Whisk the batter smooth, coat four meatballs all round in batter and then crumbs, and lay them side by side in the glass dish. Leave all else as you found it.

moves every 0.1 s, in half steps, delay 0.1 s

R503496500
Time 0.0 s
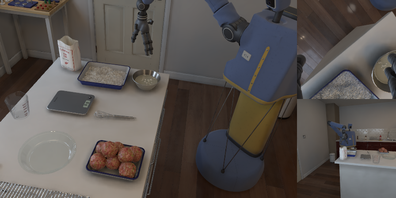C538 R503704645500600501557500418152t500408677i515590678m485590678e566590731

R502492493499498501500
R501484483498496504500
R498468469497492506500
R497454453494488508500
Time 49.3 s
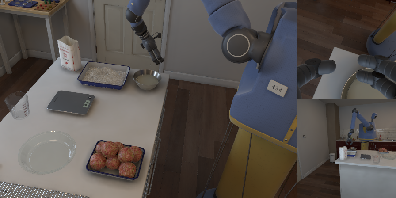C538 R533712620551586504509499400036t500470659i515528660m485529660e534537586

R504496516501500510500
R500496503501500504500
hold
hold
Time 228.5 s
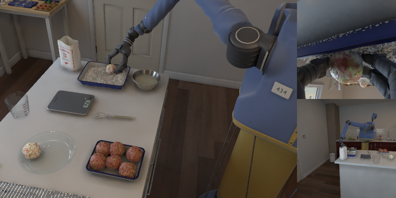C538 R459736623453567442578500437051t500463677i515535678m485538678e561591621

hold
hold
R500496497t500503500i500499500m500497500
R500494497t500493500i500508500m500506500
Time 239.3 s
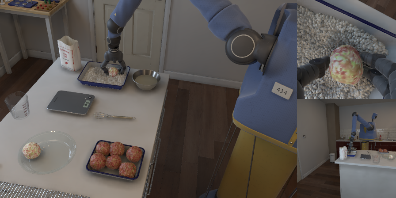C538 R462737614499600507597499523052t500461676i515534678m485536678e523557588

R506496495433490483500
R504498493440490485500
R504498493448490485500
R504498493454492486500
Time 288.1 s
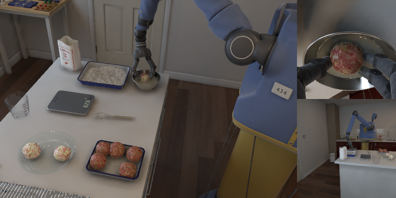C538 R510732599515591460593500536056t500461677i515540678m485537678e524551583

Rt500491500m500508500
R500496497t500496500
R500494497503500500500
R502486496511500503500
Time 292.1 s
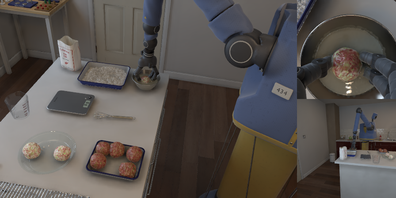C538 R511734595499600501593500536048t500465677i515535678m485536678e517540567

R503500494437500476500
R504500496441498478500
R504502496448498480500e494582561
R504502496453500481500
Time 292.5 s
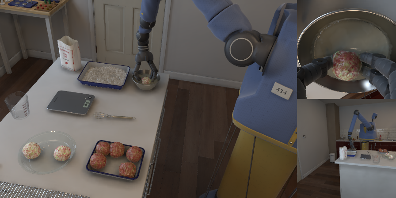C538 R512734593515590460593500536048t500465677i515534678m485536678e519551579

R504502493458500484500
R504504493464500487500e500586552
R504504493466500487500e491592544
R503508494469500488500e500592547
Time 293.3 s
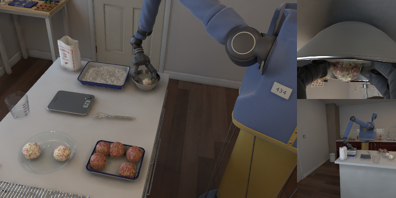C538 R513736591527564429593500536048t500465677i515534678m485536678e522575596

R501466499515500505500e504452480
R500460500521500508500e502438470
R499456501524500511500e507428466
R498452504532500514500e517410460
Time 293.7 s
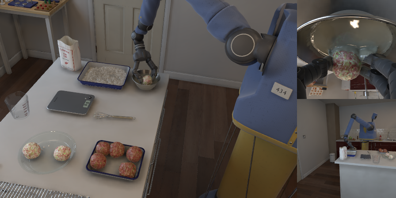C538 R513729592524575438593500536047t500465677i515534678m485536678e524560589

R500446506541500514500e534392455
R503446506541500514500e527402447
R503456503532500511500e502434446
R499472501520500506500e489468461
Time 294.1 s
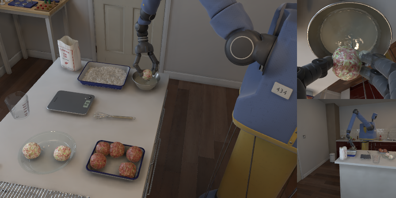C538 R513719594515591461593500536047t500465677i515534678m485535678e529538578

R497488500508500503500
hold
hold
hold
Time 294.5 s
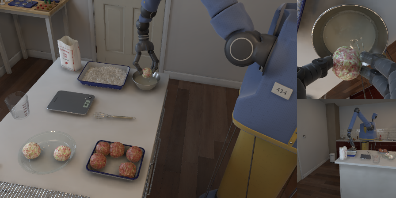C538 R512718594514592464593500536047t500465677i515534678m485535678e529536575

hold
hold
R503496497
R503496497
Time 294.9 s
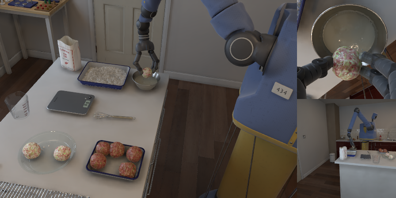C538 R513718594514592464593500536047t500465677i515534678m485535678e529536575

hold
hold
hold
hold
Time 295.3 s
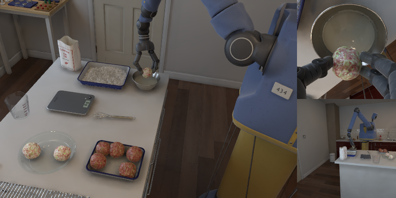C538 R513718594514592464593500536047t500465677i515534678m485535678e529536575

hold
hold
hold
hold
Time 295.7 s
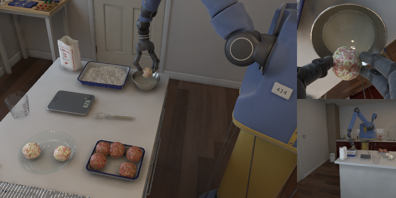C538 R513718594514592464593500536047t500465677i515534678m485535678e529536575

hold
hold
hold
hold
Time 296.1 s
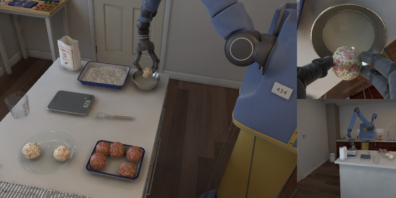C538 R513718594514592464593500536047t500465677i515534678m485535678e529536575

hold
hold
hold
hold
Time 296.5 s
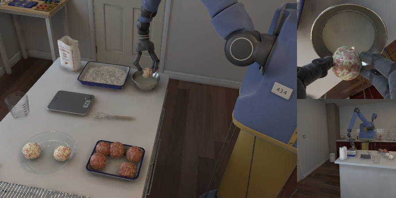C538 R513718594514592464593500536047t500465677i515534678m485535678e529536575

hold
hold
hold
hold
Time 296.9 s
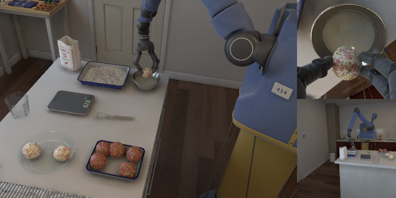C538 R513718594514592464593500536047t500465677i515534678m485535678e529536575

hold
hold
hold
hold
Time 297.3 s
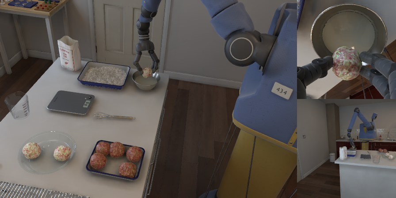C538 R513718594514592464593500536047t500465677i515534678m485535678e529536575

hold
hold
hold
hold
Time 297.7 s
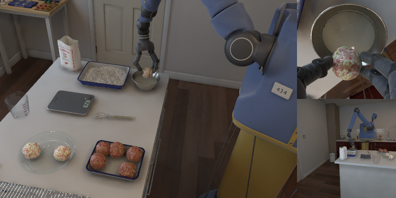C538 R513718594514592464593500536047t500465677i515534678m485535678e529536575

hold
hold
hold
hold
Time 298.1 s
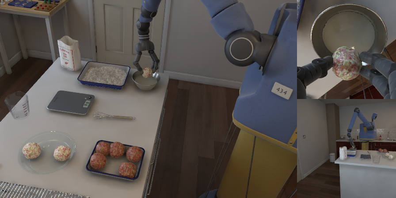C538 R513718594514592464593500536047t500465677i515534678m485535678e529536575

hold
hold
hold
hold
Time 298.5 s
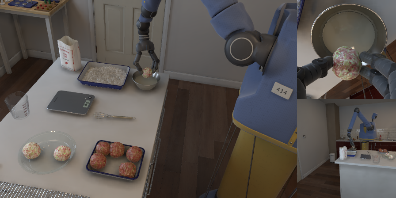C538 R513718594514592464593500536047t500465677i515534678m485535678e529536575

hold
hold
hold
hold
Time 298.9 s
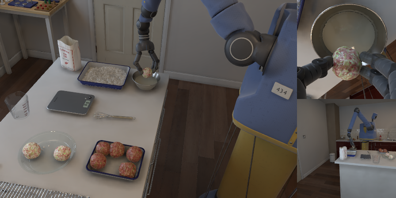C538 R513718594514592464593500536047t500465677i515534678m485535678e529536575

hold
hold
hold
hold
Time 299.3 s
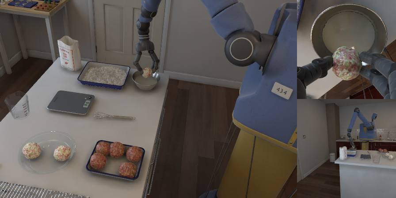C538 R513718594514592464593500536047t500465677i515534678m485535678e529536575

hold
hold
hold
hold
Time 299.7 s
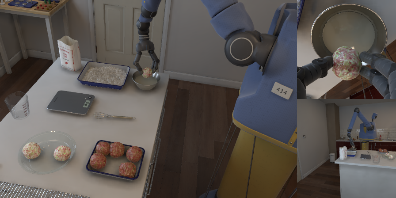C538 R513718594514592464593500536047t500465677i515534678m485535678e529536575

hold
hold
hold
hold
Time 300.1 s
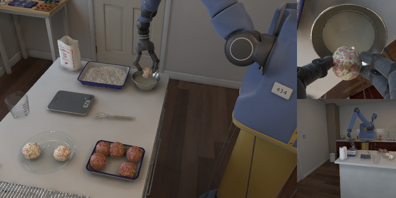C538 R513718594514592464593500536047t500465677i515534678m485535678e529536575

hold
hold
hold
hold
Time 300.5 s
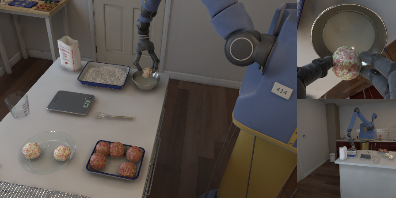C538 R513718594514592464593500536047t500465677i515534678m485535678e529536575

hold
hold
hold
hold
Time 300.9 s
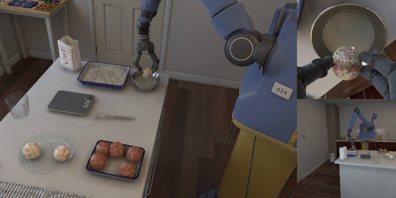C538 R513718594514592464593500536047t500465677i515534678m485535678e529536575

hold
hold
hold
hold
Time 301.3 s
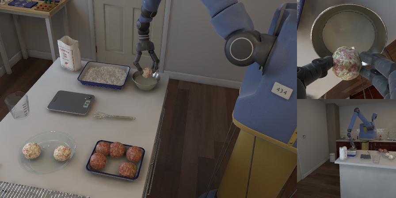C538 R513718594514592464593500536047t500465677i515534678m485535678e529536575

hold
hold
hold
hold
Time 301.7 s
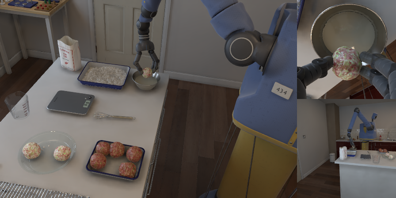C538 R513718594514592464593500536047t500465677i515534678m485535678e529536575

hold
hold
hold
hold
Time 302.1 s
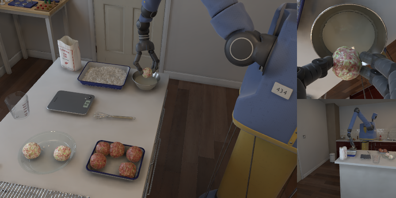C538 R513718594514592464593500536047t500465677i515534678m485535678e529536575

hold
hold
hold
hold
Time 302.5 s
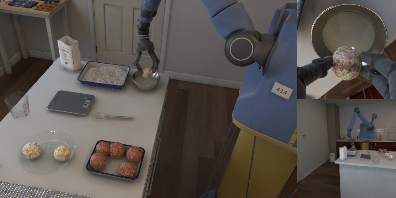C538 R513718594514592464593500536047t500465677i515534678m485535678e529536575

hold
hold
hold
hold
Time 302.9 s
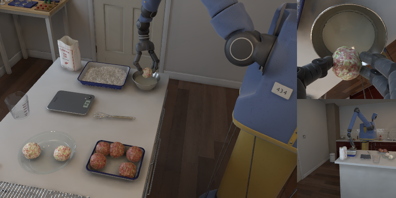C538 R513718594514592464593500536047t500465677i515534678m485535678e529536575

hold
hold
hold
hold
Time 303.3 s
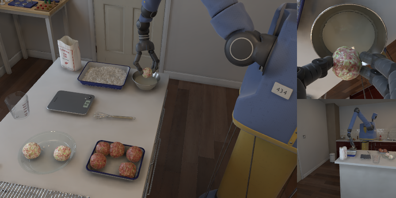C538 R513718594514592464593500536047t500465677i515534678m485535678e529536575

hold
hold
hold
hold
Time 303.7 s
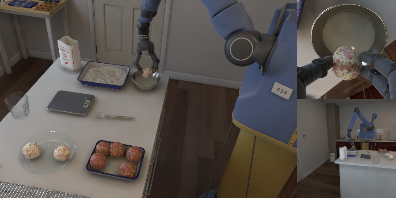C538 R513718594514592464593500536047t500465677i515534678m485535678e529536575

hold
hold
hold
hold
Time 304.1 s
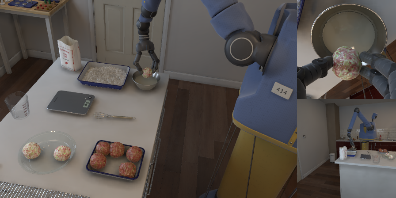C538 R513718594514592464593500536047t500465677i515534678m485535678e529536575

hold
hold
hold
hold
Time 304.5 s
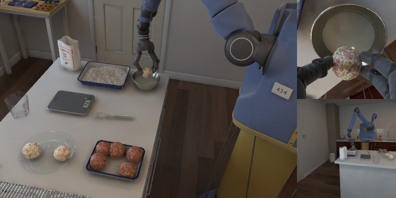C538 R513718594514592464593500536047t500465677i515534678m485535678e529536575

hold
hold
hold
hold
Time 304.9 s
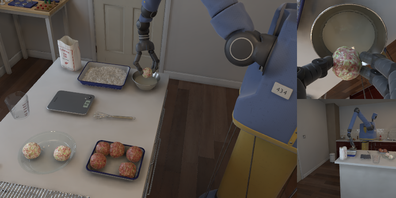C538 R513718594514592464593500536047t500465677i515534678m485535678e529536575

hold
hold
hold
hold
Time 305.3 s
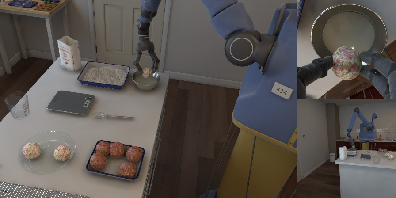C538 R513718594514592464593500536047t500465677i515534678m485535678e529536575

hold
hold
hold
hold
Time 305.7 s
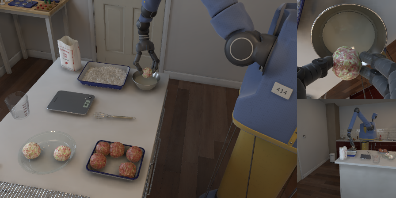C538 R513718594514592464593500536047t500465677i515534678m485535678e529536575

hold
hold
hold
hold
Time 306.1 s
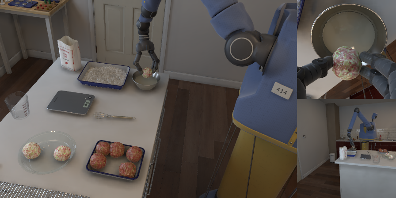C538 R513718594514592464593500536047t500465677i515534678m485535678e529536575

hold
hold
hold
hold
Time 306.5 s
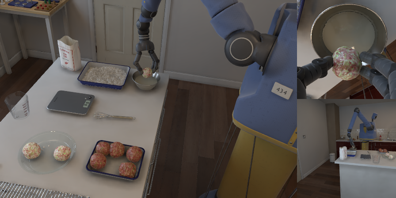C538 R513718594514592464593500536047t500465677i515534678m485535678e529536575

hold
hold
hold
hold
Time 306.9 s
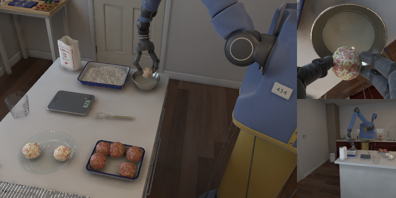C538 R513718594514592464593500536047t500465677i515534678m485535678e529536575

hold
hold
hold
hold
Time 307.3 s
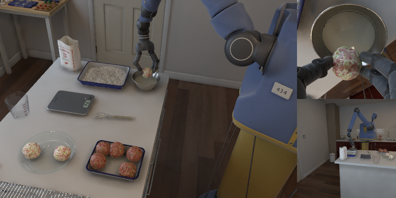C538 R513718594514592464593500536047t500465677i515534678m485535678e529536575

hold
hold
R500498497508500503500
R500502494521500508500
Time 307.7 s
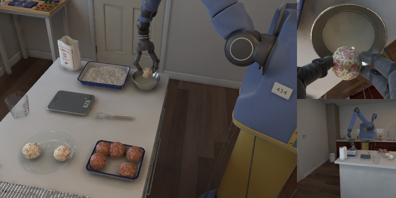C538 R513718594513593466593500536047t500465677i515534678m485535678e529535574

R502508490535500514500
R502514487550500519500
R501516486556500522500
R501516486556500522500
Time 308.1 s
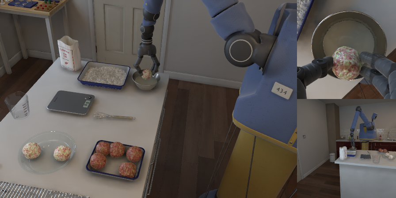C538 R512722593501600497593500536047t500465677i515534678m485535678e524529563

R502520490556502522500
R503522492557502520500
R502524490552500520500
R502528490542500516500
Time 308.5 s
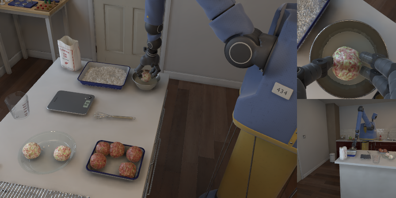C538 R512726593486592536593500536047t500465677i515534678m485535678e511536556

R502530493529500511500
R503530494515500508500
R504524499
R506516500
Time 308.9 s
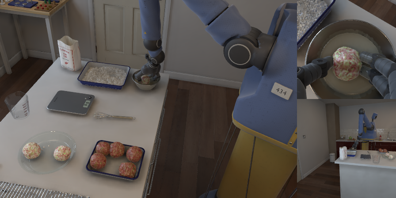C538 R512733592481586548593500536047t500465677i515534678m485535678e502548555

R503508500
hold
hold
hold
